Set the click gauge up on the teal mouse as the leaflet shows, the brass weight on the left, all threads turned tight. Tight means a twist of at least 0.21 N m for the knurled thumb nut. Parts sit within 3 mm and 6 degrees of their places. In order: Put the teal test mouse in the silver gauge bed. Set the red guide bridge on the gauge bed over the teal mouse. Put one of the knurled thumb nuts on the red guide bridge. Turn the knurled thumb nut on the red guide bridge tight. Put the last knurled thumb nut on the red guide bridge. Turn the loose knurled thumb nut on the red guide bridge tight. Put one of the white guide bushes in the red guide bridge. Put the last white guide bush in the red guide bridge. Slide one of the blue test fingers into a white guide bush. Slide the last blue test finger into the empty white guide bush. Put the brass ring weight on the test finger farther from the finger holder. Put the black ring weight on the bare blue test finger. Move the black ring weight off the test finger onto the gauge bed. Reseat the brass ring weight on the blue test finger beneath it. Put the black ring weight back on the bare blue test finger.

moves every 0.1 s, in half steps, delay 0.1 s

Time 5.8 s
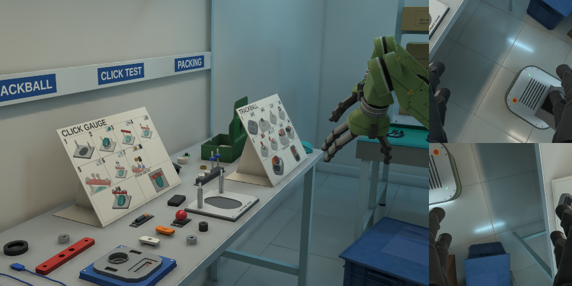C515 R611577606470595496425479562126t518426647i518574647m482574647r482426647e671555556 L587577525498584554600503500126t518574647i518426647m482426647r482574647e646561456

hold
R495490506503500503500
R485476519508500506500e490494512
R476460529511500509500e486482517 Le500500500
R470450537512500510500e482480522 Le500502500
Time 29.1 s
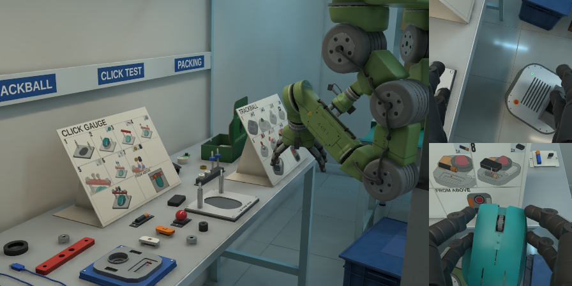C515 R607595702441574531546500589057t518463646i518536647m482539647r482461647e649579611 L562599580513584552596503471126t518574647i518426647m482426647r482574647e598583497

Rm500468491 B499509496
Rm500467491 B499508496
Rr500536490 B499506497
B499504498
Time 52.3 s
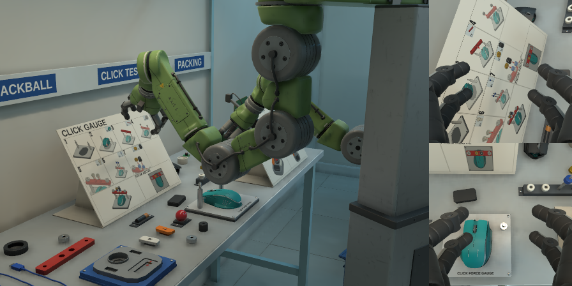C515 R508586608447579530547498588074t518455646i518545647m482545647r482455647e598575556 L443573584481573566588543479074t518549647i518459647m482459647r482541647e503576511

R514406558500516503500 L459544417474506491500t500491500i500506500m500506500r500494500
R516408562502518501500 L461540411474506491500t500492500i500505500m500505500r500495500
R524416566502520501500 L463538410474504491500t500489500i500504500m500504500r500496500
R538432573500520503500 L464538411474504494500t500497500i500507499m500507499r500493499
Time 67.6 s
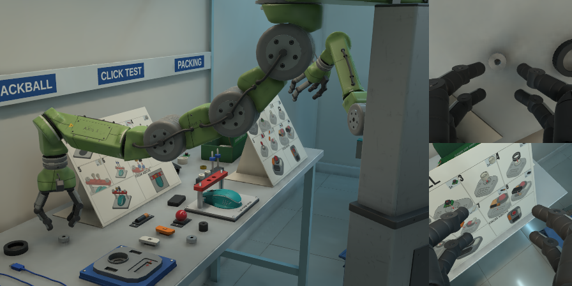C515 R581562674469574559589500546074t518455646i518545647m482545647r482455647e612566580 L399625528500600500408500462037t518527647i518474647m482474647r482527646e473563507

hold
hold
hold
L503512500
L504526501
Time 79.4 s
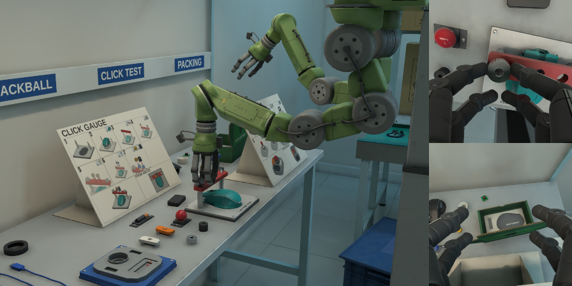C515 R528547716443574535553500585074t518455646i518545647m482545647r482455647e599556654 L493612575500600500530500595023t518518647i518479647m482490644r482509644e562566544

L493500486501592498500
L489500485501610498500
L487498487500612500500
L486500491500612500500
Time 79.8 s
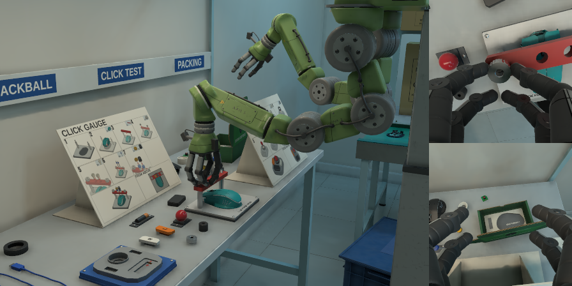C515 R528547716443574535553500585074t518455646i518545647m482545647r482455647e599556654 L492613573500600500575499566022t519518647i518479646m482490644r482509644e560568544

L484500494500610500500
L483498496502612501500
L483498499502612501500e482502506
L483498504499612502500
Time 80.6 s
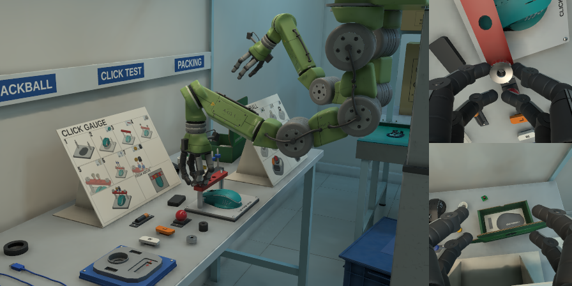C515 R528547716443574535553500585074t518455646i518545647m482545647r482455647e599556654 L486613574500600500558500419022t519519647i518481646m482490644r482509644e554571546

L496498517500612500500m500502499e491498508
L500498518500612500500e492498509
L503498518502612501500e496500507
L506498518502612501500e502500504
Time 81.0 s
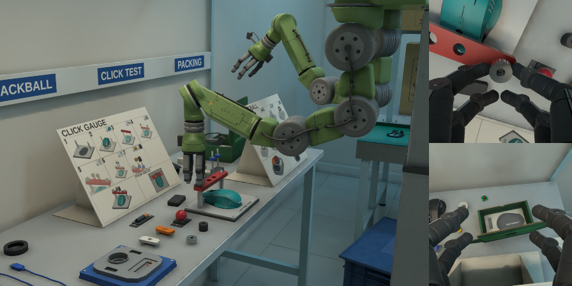C515 R528547716443574535553500585074t518455646i518545647m482545647r482455647e599556654 L485613577501600499479500402022t519519647i518481646m482491643r482508644e552571547

L510498516502612501500e503500503
L514498514502612501500e505502504
L517498511500610500500e507502501
L518498507500612500500e509500502
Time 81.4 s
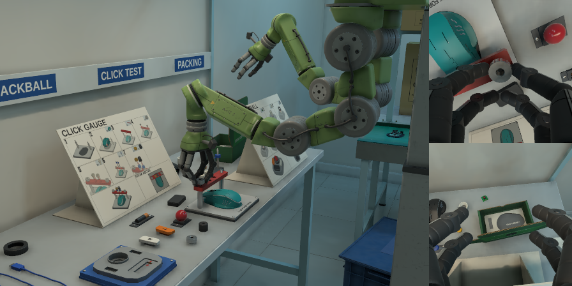C515 R528547716443574535553500585074t518455646i518545647m482545647r482455647e599556654 L487613580500600500413500450022t519518647i518480646m482491643r482508644e553571548

L519498505503612500500m500499501e511500499
L520498501503612500500e513498497
Re500500500 L520498498500612500500e514498496
L518498494500612500500
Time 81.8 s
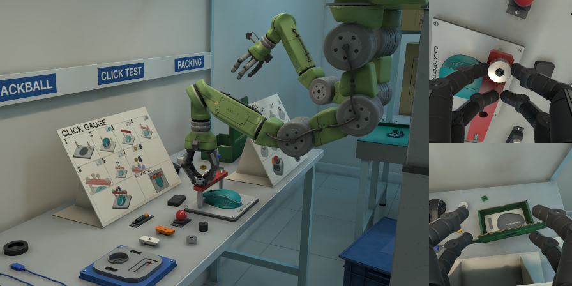C515 R528547716443574535553500585074t518455646i518545647m482545647r482455647e599556654 L490613580500600500405500531022t518518647i518480646m482491644r482508644e556572547

L516498490500612500500t500493498i501509498r500501500
L513498487502612501500i501508498m500499500
L511498486500604500500t500495498i500506498
L506498489500566500500t500499499i500503499
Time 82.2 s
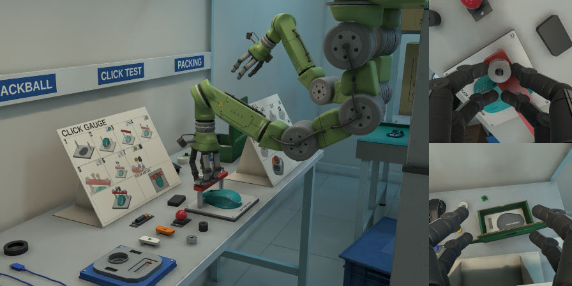C515 R528547716443574535553500585074t518455646i518545647m482545647r482455647e599556654 L493613578500600500459500591022t519517647i518479647m482490644r482509644e559575546

Lt500501500i500500499
L503498500500504500500t500502500i500499500m500499500r500501500
L503498500t500502500i500499500m500498500r500502500
Lt500503500i500498500m500497500r500503500
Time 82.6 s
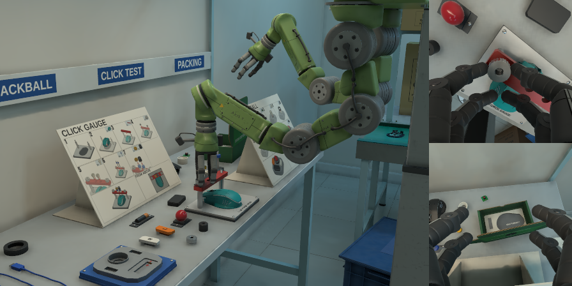C515 R528547716443574535553500585074t518455646i518545647m482545647r482455647e599556654 L493613577500600500487500599025t519519647i518477647m482489644r482509644e559576546

Lt500506500i500495500m500492501r500508501
Li500494500m500489502r500512502
Li500496500m500490502r500512502
Li500500499m500493502r500509502
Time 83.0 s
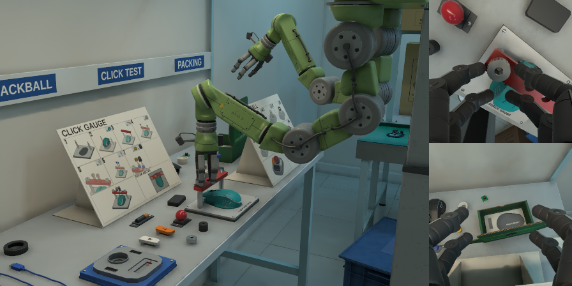C515 R528547716443574535553500585074t518455646i518545647m482545647r482455647e599556654 L493613577500600500487500599035t519524647i518473647m482483645r482516644e559576546

L501500498500492500500i500503500m500496501
L499500504500452500500
L495500512500408500500m500498500
L493500515500388500500r500501500
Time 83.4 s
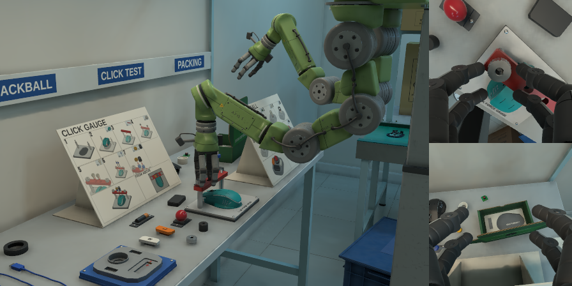C515 R528547716443574535553500585074t518455646i518545647m482545647r482455647e599556654 L493613578500600500472500596035t519525647i518474647m482476647r482524646e559575546

L490500512500384500500
L488498508500384500500
L485498506500382500500
L483498502500382500500
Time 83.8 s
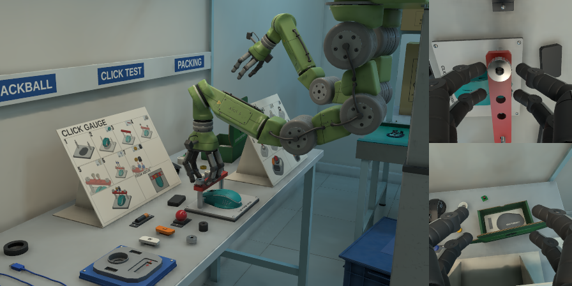C515 R528547716443574535553500585074t518455646i518545647m482545647r482455647e599556654 L491613581501600500409501542035t519525647i518475647m482475647r482525646e557570547

L484498497502384501500e486488504
L485498493500384503500
L486500489499382502500
L489498488500384500500
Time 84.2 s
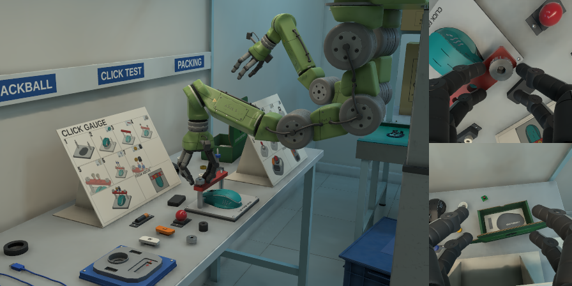C515 R528547716443574535553500585074t518455646i518545647m482545647r482455647e599556654 L487613581500600500409500458035t519525647i518475647m482475647r482525646e555566548

L491498485500384500500
L494498482500384500500
L497500482500384500500
L502500481500382500500e504494493
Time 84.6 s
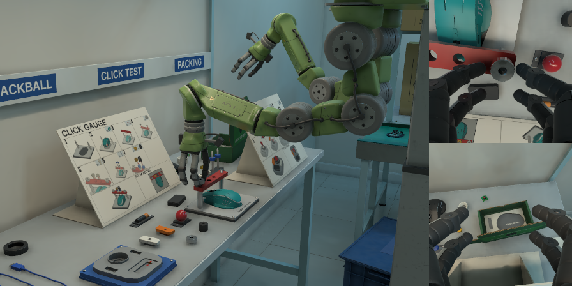C515 R528547716443574535553500585074t518455646i518545647m482545647r482455647e599556654 L484613578500600500474500403035t519525647i518475647m482474647r482525646e554561547

L507498482500384500500e506504492
L510498482500384500500e509504492
L511498483500382500500e511504493
L516500487500382500500e512508495
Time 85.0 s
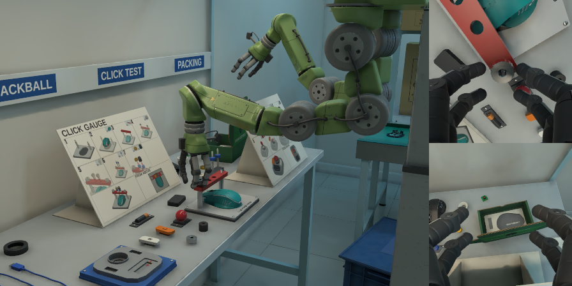C515 R528547716443574535553500585074t518455646i518545647m482545647r482455647e599556654 L485613574500600500557500418035t519525647i518475647m482474647r482525646e556560545

L518500491500384500500e512506495
L518498494500384500500e513504497
L520498498500384500500e513506497
Re499498502 L519500502500382500500e511510499
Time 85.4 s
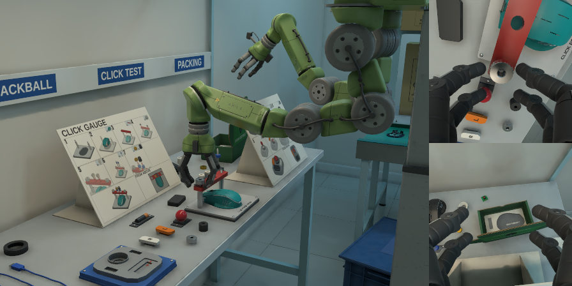C515 R528547716443574535553500585074t518455646i518545647m482545647r482455647e599556654 L488613572500600500600500491035t519525647i518475647m482474647r482525646e559562544

L516500506500382500500e507506501
L515500510500384500500e506500502
L514498511500384500500e503500503
L511498515500384500500e500496503
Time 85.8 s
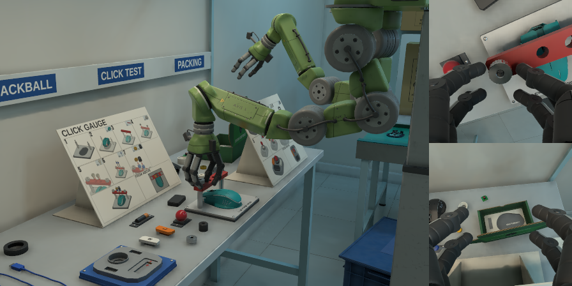C515 R528547716443574535553500585074t518455646i518545647m482545647r482455647e599556654 L492613574500600500563500578035t519525647i518475647m482474647r482525646e562563543

L507500514500390500500e498496506
L504500508500430500500e496498505
Le496502502
L501498498500496500500
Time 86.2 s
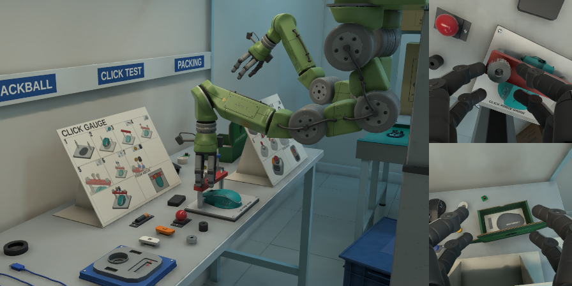C515 R528547716443574535553500585074t518455646i518545647m482545647r482455647e599556654 L493613576500600500506500600035t519525647i518475647m482474647r482525646e562562544

hold
hold
Lt500497500i500503500m500503500r500498500
Lt500495500i500505500m500505500r500496500
Lt500495500i500505500r500496500
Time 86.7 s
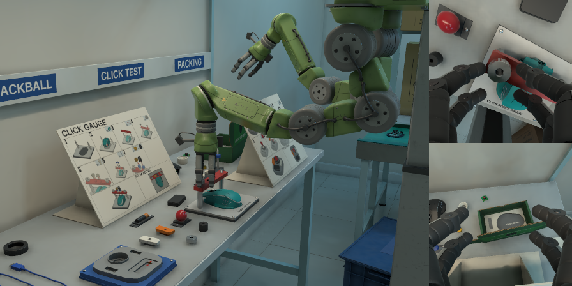C515 R528547716443574535553500585074t518455646i518545647m482545647r482455647e599556654 L493613576500600500504500600032t519524647i518476647m482476647r482525646e562562544

Lt500495500i500505500m500505500r500496500
Lt500496500i500501500m500505500r500496500
Lr500496500
Li500503499m500501500r500499500
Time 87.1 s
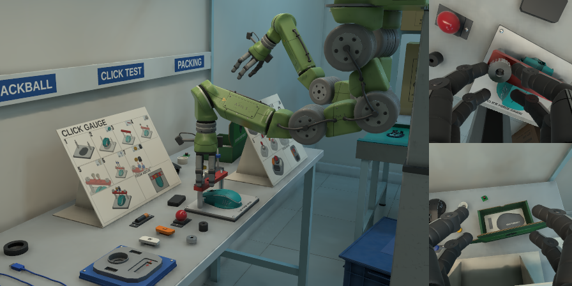C515 R528547716443574535553500585074t518455646i518545647m482545647r482455647e599556654 L493613576500600500504500600025t519519647i518478647m482481647r482520646e562562544

Lt500490496i500518494m500513495r500488495
L501500498500508500500t500482492i500529488m500524489r500477490
L499498492501548498500t500481491i500530486m500524488r500477489
L499498486503592500500t500484493i500526489m500511494r500489495
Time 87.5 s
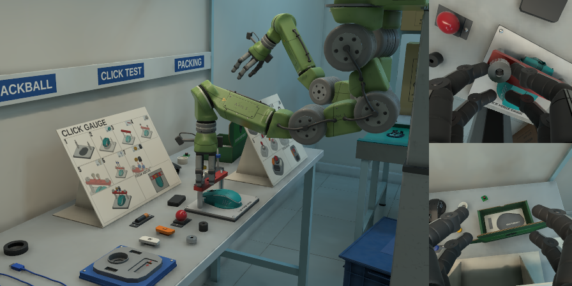C515 R528547716443574535553500585074t518455646i518545647m482545647r482455647e599556654 L493613576500600499506501600022t519517646i518479647m482493643r482509642e562563544

L496498483502614501500t500487495i500522491m500505498r500495498
L491498485500618500500t499489495i500519493m500502499r500497499
L487498487500616500500t499490496i500517494m500501500r500499500
L485498490500616500500t500491496i500515494m500501500r500500501
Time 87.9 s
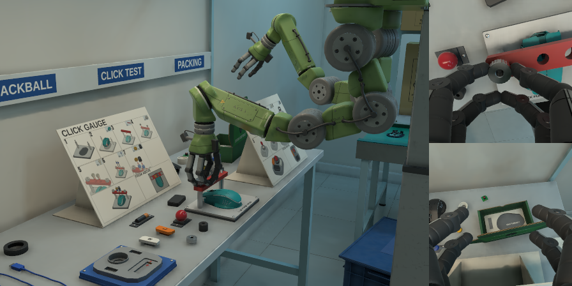C515 R528547716443574535553500585074t518455646i518545647m482545647r482455647e599556654 L492613573501600500574499568021t519517646i518480646m482495642r482507642e561566543

L484498494502618501500i500515495m500500501
L484498497502618501500t500490497i500514496
L483498502500616500500t500489496i500514496m500501499r500499499
L483498504500616500500
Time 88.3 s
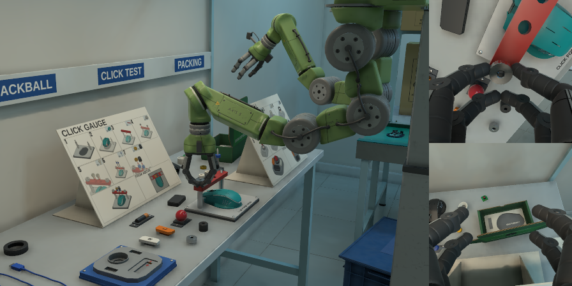C515 R528547716443574535553500585074t518455646i518545647m482545647r482455647e599556654 L488613572500600500599500487022t519519646i518481646m482493643r482508643e558569544

L485498509502618501500t500489496i500511496m500501499r500500499
L488498511502616501500t499490496i500510496m500499500r500501500
L491498514500616500500e487502510
L493498518500616500500t499488496i500512496m500501500r500499500e490496510
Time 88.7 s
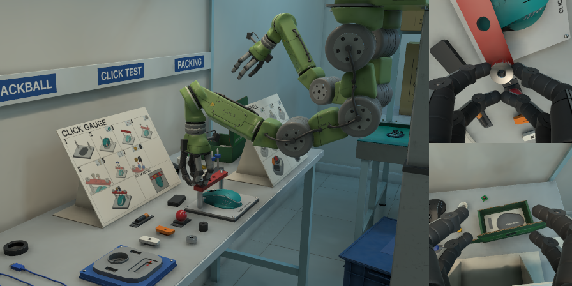C515 R528547716443574535553500585074t518455646i518545647m482545647r482455647e599556654 L485613574501600500554500416022t519519647i518482646m482494642r482508642e554572546

L498498519502616501500t500486495i500514495m500503499r500497499e492498509
L500498518502618501500i500515494m500505498r500495498e496502507
L503498518502618501500e499500504
L507498516502616501500t499487495i500514495m500503499r500497499e502498504
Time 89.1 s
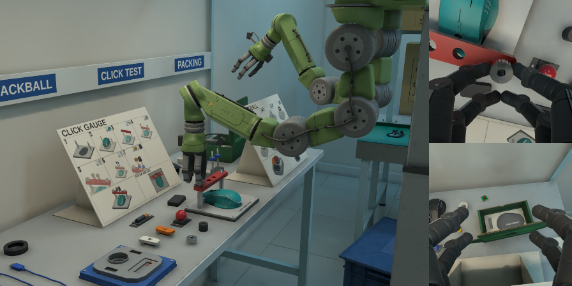C515 R528547716443574535553500585074t518455646i518545647m482545647r482455647e599556654 L485613577500600500470500405022t519519647i518482646m482494642r482508642e552572548

L511498515500616500500e505498504
L515496513500618500500t499489496i500513496m500501500r500499500e507500504
L517496511502618501500e510502500
L518498507503616500500m500500499r500500499e511502499
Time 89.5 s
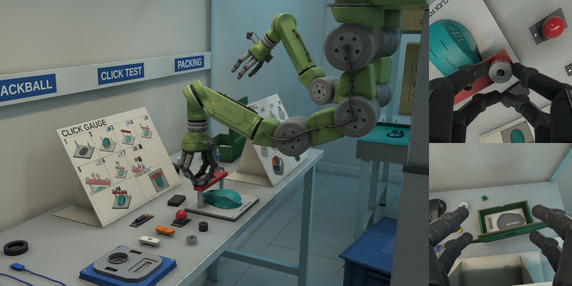C515 R528547716443574535553500585074t518455646i518545647m482545647r482455647e599556654 L487613580500600499408500462022t519519646i518481647m482494642r482508642e554572548

L519498502501616498500t499490497r500501500e513500497
L520496501502616501500t499491497i501512496m500499500e514500496
Re495508506 L519498495502618501500i501513496e516500493
L518498491500618500500e514502493
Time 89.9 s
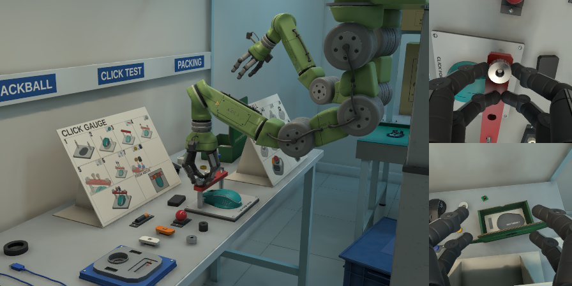C515 R528547716443574535553500585074t518455646i518545647m482545647r482455647e599556654 L491613580500600500416500555022t519518647i518480647m482493642r482509642e558572547

Re496500505 L515498489500618500500i501513496e507514495
L513498487501610498500t500494498i501509497
L509498492501568498500t500498499i500503499
L505498497500524500500t500501500i500499500
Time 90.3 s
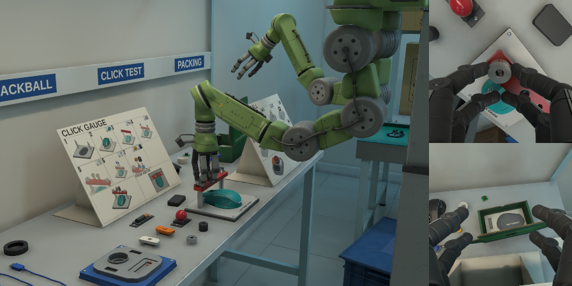C515 R528547716443574535553500585074t518455646i518545647m482545647r482455647e599557655 L493613577500600500476500597022t519518647i518480647m482493642r482509642e559574546

L506498499500504500500t500502500m500498500r500502500
Lt500502500i500499500m500497500r500503500
Lt500503500i500498500m500497500r500504500
Lt500505500i500495499m500491501r500508501
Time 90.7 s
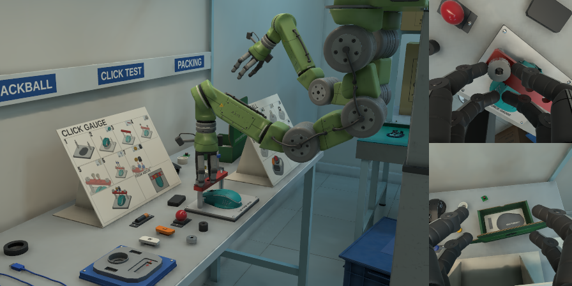C515 R528547716443574535553500585074t518455646i518545647m482545647r482455647e599557655 L493613577500600500487500599027t519520647i518477647m482492642r482510642e559575545

Lt500505500i500495499m500488503r500510503
Li500497499m500488503r500510503
Li500501500m500491503r500508503
L500498500500492500500m500494502r500505502
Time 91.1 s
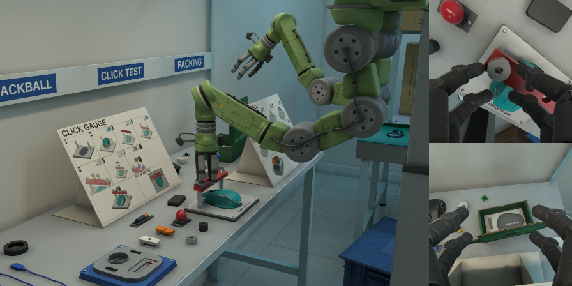C515 R528547716443574535553500585074t518455646i518545647m482545647r482455647e599557655 L493613577501600500487500599036t519525647i518473647m482481645r482519645e559575546

L498500506500452500500r500503501
L495502512500408500500r500502500
L494500513500388500500m500499500
L491498511499384502500r500501500
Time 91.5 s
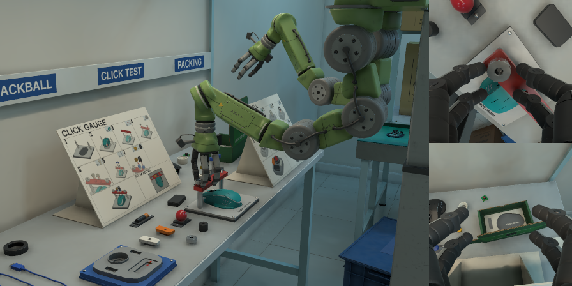C515 R528547716443574535553500585074t518455646i518545647m482545647r482455647e599557655 L493613579501600500454500589035t519526647i518475647m482475647r482524647e558573546

L487498510499382502500
L485498506500384500500
L483498502502384501500
L484498497502384501500e487484503
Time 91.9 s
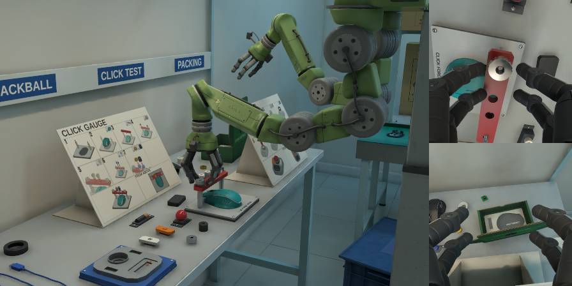C515 R528547716443574535553500585074t518455646i518545647m482545647r482455647e599557655 L489613581501600500401501511035t519526647i518475647m482475647r482525646e556566547

L485498493500384500500e489486501
L485500490500382500500
L489500485500384500500
L491498485499384502500
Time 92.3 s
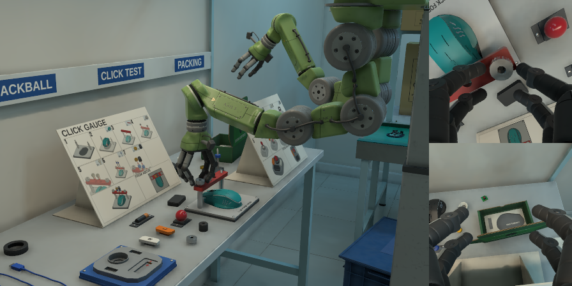C515 R528547716443574535553500585074t518455646i518545647m482545647r482455647e599556654 L486613580501600500421501439035t519526647i518475647m482475647r482525646e555564547

L496498483500384500500
L498500480500382500500e499488494
L501498480500384500500e502498494
L505498481500384500500e505506494
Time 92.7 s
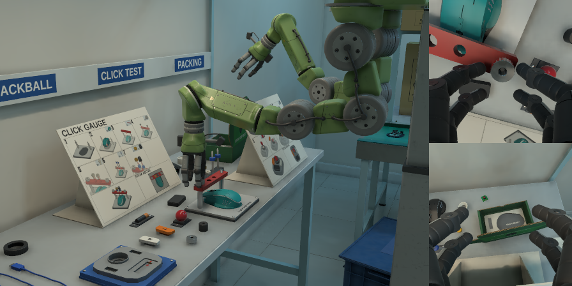C515 R528547716443574535553500585074t518455646i518545647m482545647r482455647e599556654 L484613577500600500496500400035t519526647i518475647m482475647r482525646e555560546

L510500482500384500500e508506494
L513500485500382500500e509506495
L515498489500382500500e511504496
L518498491500384500500e511506496
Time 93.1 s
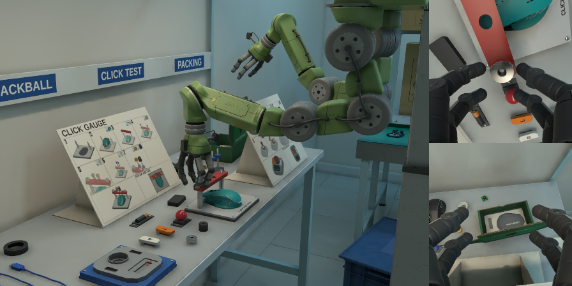C515 R528547716443574535553500585074t518455646i518545647m482545647r482455647e599556654 L486613573500600500574500433035t519526647i518475647m482475647r482525646e557561544

Re499498502 L519498495500384500500e511510496
Re500496500 L520500498500382500500e510512498
L519500502500382500500e510504498
L517500504500384500500e508500499
